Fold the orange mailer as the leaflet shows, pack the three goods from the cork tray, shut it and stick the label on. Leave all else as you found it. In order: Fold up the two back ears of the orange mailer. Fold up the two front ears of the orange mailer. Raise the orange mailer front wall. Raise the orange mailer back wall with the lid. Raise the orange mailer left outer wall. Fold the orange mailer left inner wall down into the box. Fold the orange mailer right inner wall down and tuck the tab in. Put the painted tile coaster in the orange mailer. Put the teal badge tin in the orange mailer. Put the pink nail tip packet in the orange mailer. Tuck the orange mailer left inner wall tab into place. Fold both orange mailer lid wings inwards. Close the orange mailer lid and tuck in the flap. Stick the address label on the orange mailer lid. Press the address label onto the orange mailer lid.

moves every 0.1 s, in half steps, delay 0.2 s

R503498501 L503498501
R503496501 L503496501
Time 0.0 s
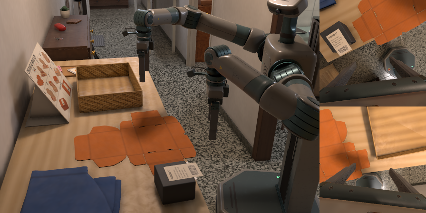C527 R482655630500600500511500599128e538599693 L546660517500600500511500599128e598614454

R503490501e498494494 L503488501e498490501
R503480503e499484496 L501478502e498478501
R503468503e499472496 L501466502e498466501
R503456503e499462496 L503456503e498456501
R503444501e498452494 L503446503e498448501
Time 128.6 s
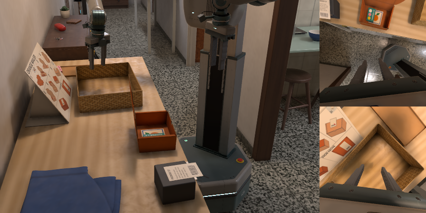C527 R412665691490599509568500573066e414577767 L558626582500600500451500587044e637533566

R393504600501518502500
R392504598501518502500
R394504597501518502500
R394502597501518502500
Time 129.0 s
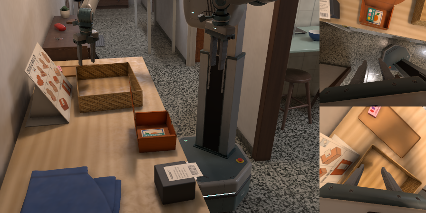C527 R395666707491599510575500566066e419573780 L557626582500600500451500587044e637533566

R394502597501518502500
R392502598501518502500
R394502597501520502500
R394502597499518503500
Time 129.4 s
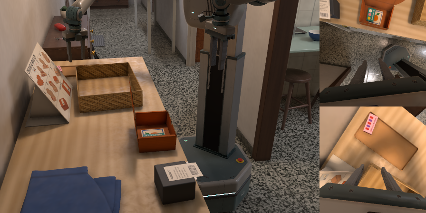C527 R378667724493599512582499558066e421570786 L557626582500600500451500587044e637533566

R394502597499518503500
R394502597501518502500
R394502597501518502500
R395502595501518502500e484512470
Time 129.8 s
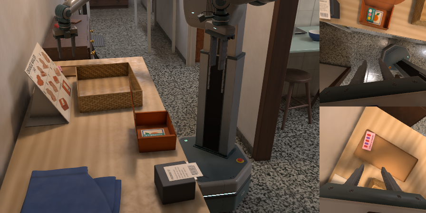C527 R361668740494599512587500549066e422570787 L557626582500600500451500587044e637533566

R407502586501516502500
R421500572501514502500
R444498550501510502500
R470498529
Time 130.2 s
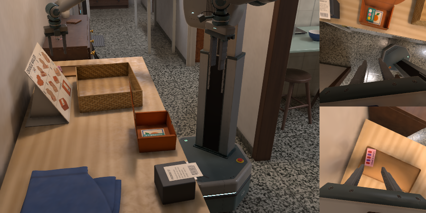C527 R345669754495599512591499541066e420572782 L557626582500600500451500587044e637533566

hold
hold
hold
hold
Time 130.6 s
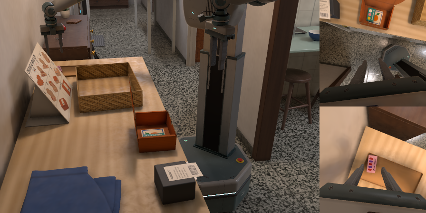C527 R341669758495599513592500538066e419573780 L557626582500600500451500587044e637533566

R506520493
R508546486
R512580476
R514602471501500502497
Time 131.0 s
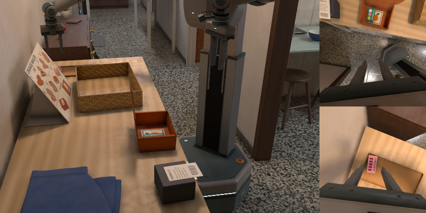C527 R341672757495599513592500538066e418574779 L558626583500600500451500587044e637533566

R515604473
R513594478
R508576488
R506560493e496532463
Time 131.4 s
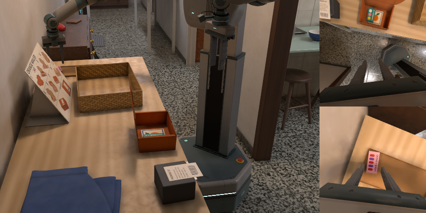C527 R343688753495599513592500538063e417582772 L557626582500600500451500587044e637533566

R504538499
hold
hold
hold
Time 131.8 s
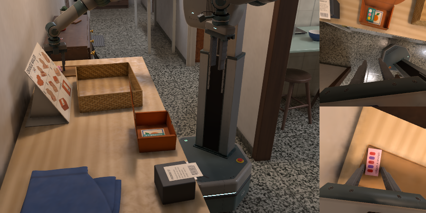C527 R343697752495599513592500538063e416586768 L557626582500600500451500587044e637533566

hold
R503496501500500500475
hold
hold
hold
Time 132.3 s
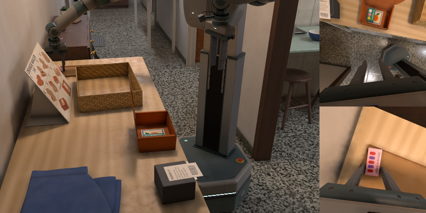C527 R343697752495599513592500538049e416586768 L557626582500600500451500587044e637533566

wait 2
R503472501
R503444501
R503406501
R508380499
